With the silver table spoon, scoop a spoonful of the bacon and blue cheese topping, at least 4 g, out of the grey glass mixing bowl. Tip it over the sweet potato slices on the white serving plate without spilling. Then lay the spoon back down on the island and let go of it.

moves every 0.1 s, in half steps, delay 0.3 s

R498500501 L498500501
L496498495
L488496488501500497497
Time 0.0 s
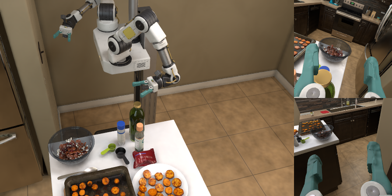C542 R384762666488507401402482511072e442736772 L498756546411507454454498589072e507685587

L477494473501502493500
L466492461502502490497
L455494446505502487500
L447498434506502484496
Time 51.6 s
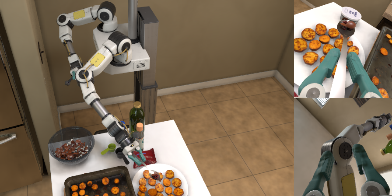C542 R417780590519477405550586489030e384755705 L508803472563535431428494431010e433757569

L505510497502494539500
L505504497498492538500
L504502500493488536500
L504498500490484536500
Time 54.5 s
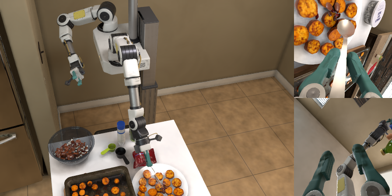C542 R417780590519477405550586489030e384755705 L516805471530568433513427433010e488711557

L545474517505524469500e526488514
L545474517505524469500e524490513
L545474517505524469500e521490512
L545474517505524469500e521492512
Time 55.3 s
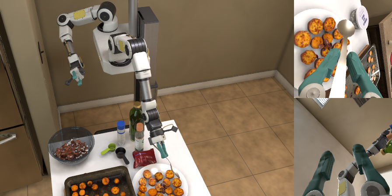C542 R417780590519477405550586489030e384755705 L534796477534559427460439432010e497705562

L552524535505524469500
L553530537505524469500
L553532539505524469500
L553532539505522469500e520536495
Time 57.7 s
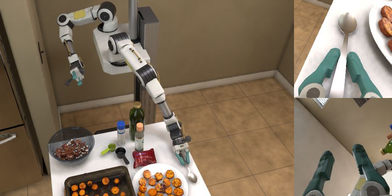C542 R417780590519477405550586489030e384755705 L563833494529546416406500467010e510744561

L498498501
hold
hold
hold
L499498503500500500524
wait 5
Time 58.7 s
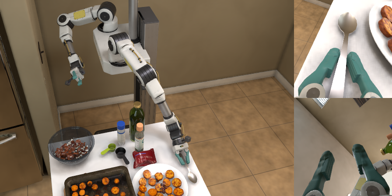C542 R417780590519477405550586489030e384755705 L562833494529546416406500467017e510744561

L499494503
L499486503
L498476505
L497466508
L496456511
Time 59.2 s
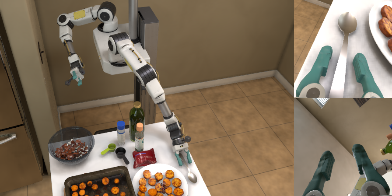C542 R417780590519477405550586489030e384755705 L562833494529546416406500467034e510744561

L495446513
L495436518e495438498
L493428519e495430503
L492426521e492428506
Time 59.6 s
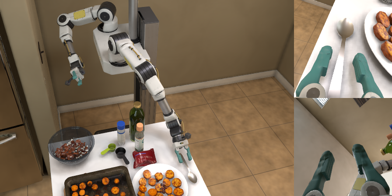C542 R417780590519477405550586489030e384755705 L562827495529546416406500467034e509737560

L492428521e488434508
L495438518e489444510
L497454512
L497472508
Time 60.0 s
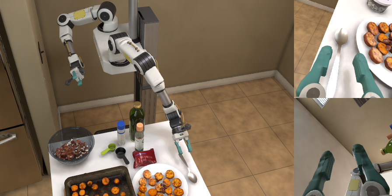C542 R417780590519477405550586489030e384755705 L561814499529546416406500467034e507723560

hold
hold
hold
hold
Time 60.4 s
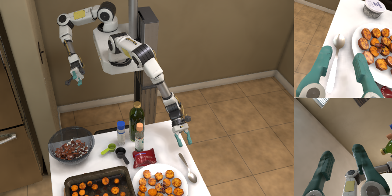C542 R417780590519477405550586489030e384755705 L560804502529546416406500467034e505714562

L491494495500504500500
L479488488500506500500
L462480476502510499500
L445476466502516499500
L426470455503522501500e473474499
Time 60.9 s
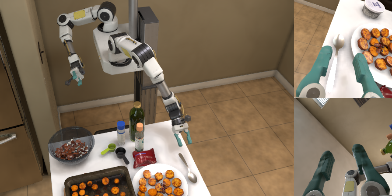C542 R417780590519477405550586489030e384755705 L559804501528546416405500468034e505714562

L415466449503524501500e471470500
L403462448504526500500e467468500
L399464454504528500497e465470501
L392468462504530500500e466474503
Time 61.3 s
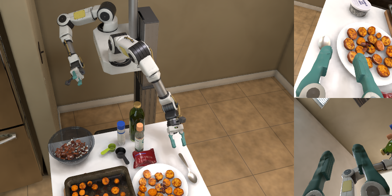C542 R417780590519477405550586489030e384755705 L549799494520547414403500477034e500710561

L390472467503528501496e466476503
L388474473503528501500e466478503
L386474473504530500500e467480504
L387476475504530500500e469484505
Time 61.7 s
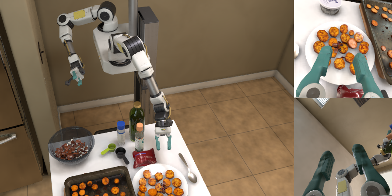C542 R417780590519477405550586489030e384755705 L529793484503550414400501496034e493704561

L385476476505530502496e470486503
L387478480505530502500e472490502
L388484482503530501500e473494499
L394496490503532501500
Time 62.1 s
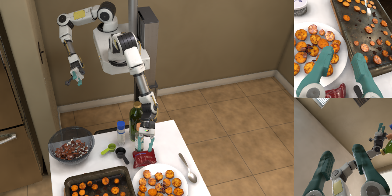C542 R417781590519477405550586489030e384755705 L506788478486552416401500516030e486699562

L398510499504534500500
L407532513505536502500
L412548523505538502500
L419562531505538502500
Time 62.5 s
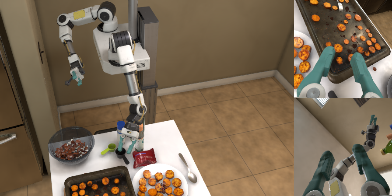C542 R417780590519477405550586489030e384755705 L483785474469555422407499537026e480698562

L423568534504536500500
L430568530504530500500
L436568523504526500500e492554477
L447566514503518501500
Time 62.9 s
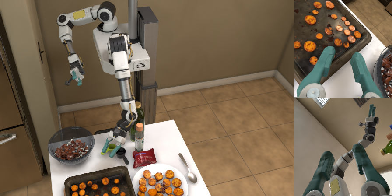C542 R417780590519477405550586489030e384755705 L465795477450557435419497559026e477704558

L458560509501510502500
L467552504
L476540500
L485528500
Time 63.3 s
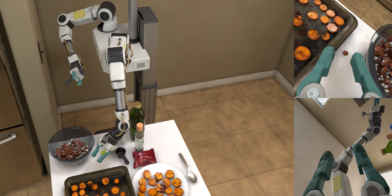C542 R417780590519477405550586489030e384755705 L451809481439559447431495573026e474714554

L490516502
L496506502
hold
hold
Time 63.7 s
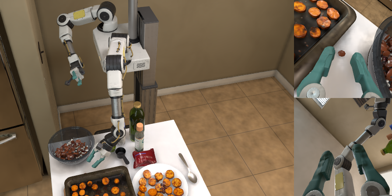C542 R417780590519477405550586489030e384755705 L445818481438559448433494574026e472723552

hold
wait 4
L499508503
L495520504
L493532503
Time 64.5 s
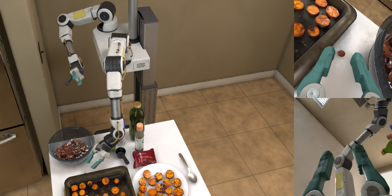C542 R417780590519477405550586489030e384755705 L445819480438559448433494574026e472724552

L489534501
L488530497
L486524498
L487520495
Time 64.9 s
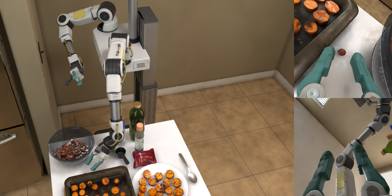C542 R417780590519477405550586489030e384755705 L444824481438559448433494574026e472727551

L487518495
L488516492
L489512494
L489508494
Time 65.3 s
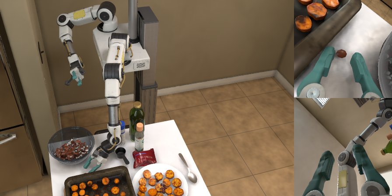C542 R417780590519477405550586489030e384755705 L440830479438559448433494574026e470734551

L492504497
L496500500
hold
L501498502
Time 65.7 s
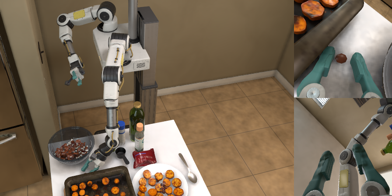C542 R417780590519477405550586489030e384755705 L438833477438559448433494574026e469738551

L501498502500500500487
hold
hold
hold
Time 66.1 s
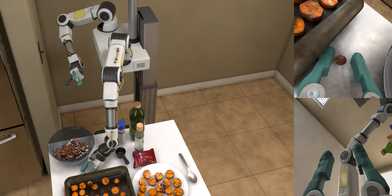C542 R417780590519477405550586489030e384755705 L437833477438559448433494574026e469739551

hold
hold
L503496503
L507490506
L513484509
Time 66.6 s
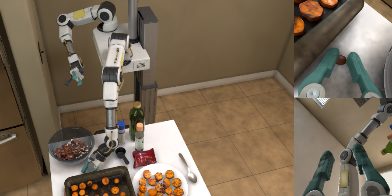C542 R417780590519477405550586489030e384755705 L437833477438559448433494574013e468739551

L519478513
L523468516e515464500
L525458517e520456500
L526450514e514452502
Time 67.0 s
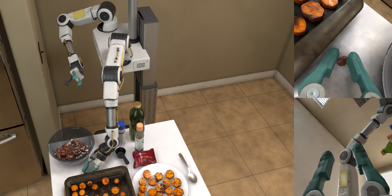C542 R417780590519477405550586489030e384755705 L438832478438559448433494574013e469737551

L521450508
L515458504
L507472501
hold
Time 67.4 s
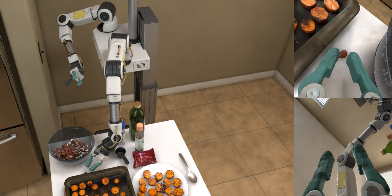C542 R417780590519477405550586489030e384755705 L443825480438559448433494574013e472728551

hold
hold
hold
L498508505500500500512
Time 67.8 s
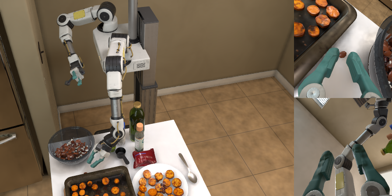C542 R417780590519477405550586489030e384755705 L445819480438559448433494574013e472723552

L494522507
L490532507
L489536505
L487532501
L486524498
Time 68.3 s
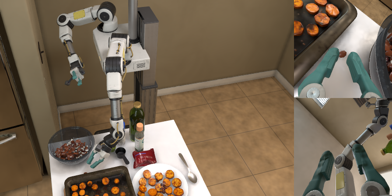C542 R417780590519477405550586489030e384755705 L444821481438559448433494574019e472725551

L487518495
L487518495
L487518495
L488514492
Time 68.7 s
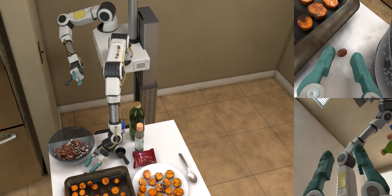C542 R417780590519477405550586489030e384755705 L441828481438559448433494574025e471732551

L490510493
L492506497
L496502500
hold
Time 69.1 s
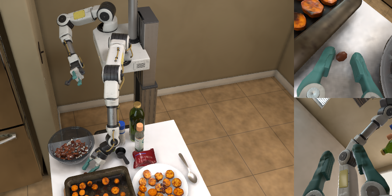C542 R417780590519477405550586489030e384755705 L439832479438559448433494574025e469737551

hold
L498500501500500500485
hold
hold
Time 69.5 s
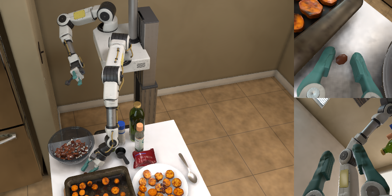C542 R417780591519477405550586489030e384755705 L438833478438559448432494574025e469739551

hold
hold
hold
hold
hold
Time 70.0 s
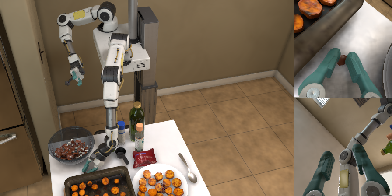C542 R417780590519477405550586489030e384755705 L437833478438559448433494574010e468739551

hold
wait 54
L502498504498500501497
hold
L502498504500500500500
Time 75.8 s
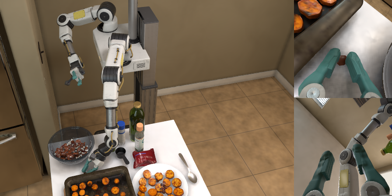C542 R417780590519477405550586489030e384755705 L437833478438559448433494574010e468739551

hold
hold
L501498502
hold
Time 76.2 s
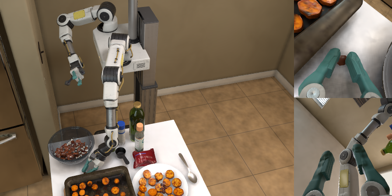C542 R417780590519477405550586489030e384755705 L437833478438559448433495574008e469739551

hold
hold
hold
hold
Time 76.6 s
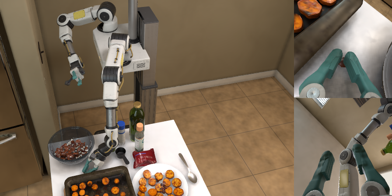C542 R417780590519477405550586489030e384755705 L437833478438559448433494574003e468739551

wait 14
L503494503
L505490506
L508486507
L510484508
L513486509
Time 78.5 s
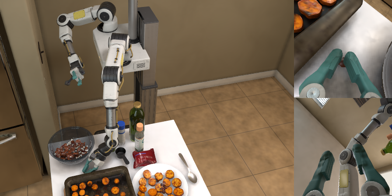C542 R417780590519477405550586489030e384755705 L438833478438559448433495574003e469738551

L511488510
hold
hold
hold
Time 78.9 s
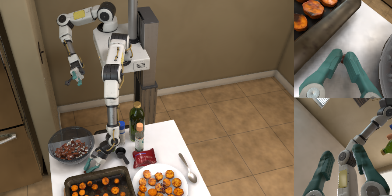C542 R417780590519477405550586489030e384755705 L440831479438559448433495574003e469735551

L502498504500500500523
hold
hold
L501496502
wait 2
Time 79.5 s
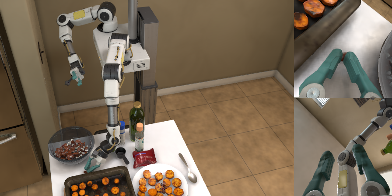C542 R417780590519477405550586489030e384755705 L440831480438559448433495574003e469734551

hold
hold
L499498503499510498500
L495498504498522496500
L494500505497530493500
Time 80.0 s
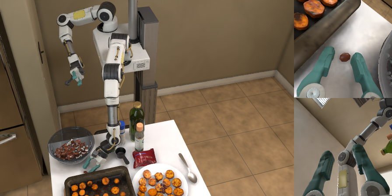C542 R417780590519477405550586489030e384755705 L440830480438559448433495574026e469734551

L494500505498532492500
L494500505498530492500
L494502505499526494500
L495506503498516496500
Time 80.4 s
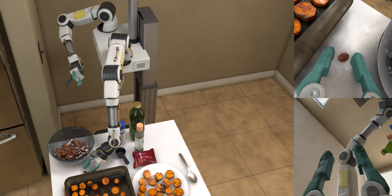C542 R417780590519477405550586489030e384755705 L439831480432561459447498585026e468737551

L494510501
L494510501
L496506500
L498502501
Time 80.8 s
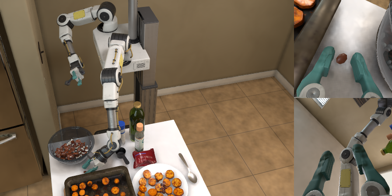C542 R417780590519477405550586489030e384755705 L437832480430563467457500591026e468741551

hold
hold
L501500502500500500490
L501500502500500500490
